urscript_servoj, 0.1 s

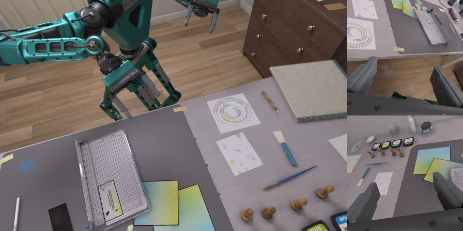R joints 56 112 -48 139 52 -54 -98, 407 -435 1059, 82 -27 -51, -42 -89 -20, 94. L joints 45 25 -24 123 -97 88 10, 388 20 1038, 12 -82 -56, -89 -34 31, 94. Torso joints 141. Camera 702 -733 1555, -32 49 -81, 88 46 -6
servoj([0.9786, 1.9513, -0.8452, 2.4181, 0.9058, -0.9423, -1.7064]) # right
rq_move(0) # right
servoj([0.7931, 0.4368, -0.4179, 2.1542, -1.6926, 1.5363, 0.1799]) # left
rq_move(0) # left
set_torso([0.141])

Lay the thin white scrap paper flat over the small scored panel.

servoj([0.9411, 1.9114, -1.1061, 2.3530, 0.5235, -0.6993, -1.5663]) # right
